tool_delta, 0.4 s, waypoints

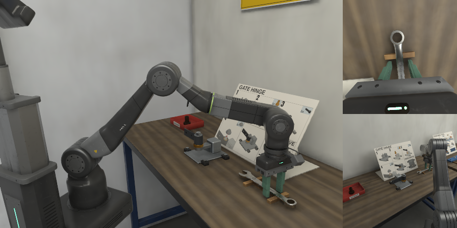R 296 488 746, 0 100 0, -91 0 -42, 44. Base. Camera 507, -1 29 96, 100 5 0

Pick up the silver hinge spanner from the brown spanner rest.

R500500500500500500457 B500500500
